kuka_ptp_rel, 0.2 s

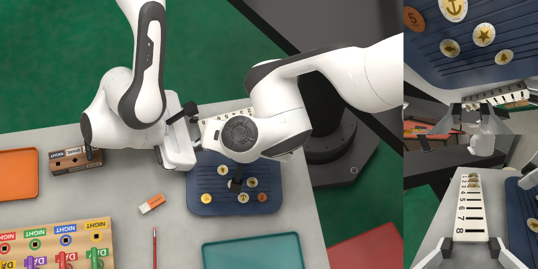R joints 17 55 11 79 34 88 39, 539 24 22, -76 38 -53, 44 90 0, 49. L joints -35 24 55 134 -6 44 58, 492 151 65, -27 -19 -94, 56 -83 1, 25. Camera 938 588 1465, -25 -34 -90, -75 66 -4

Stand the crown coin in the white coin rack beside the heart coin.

R: PTP_REL {A1 0.05, A2 0.04, A3 0.01, A4 -0.08, A5 -0.01, A6 0.00, A7 0.07}
R: GRIP(41.3)
L: PTP_REL {A1 1.72, A2 -2.83, A3 0.17, A4 2.53, A5 -3.88, A6 -2.44, A7 -1.66}
L: GRIP(20.2)
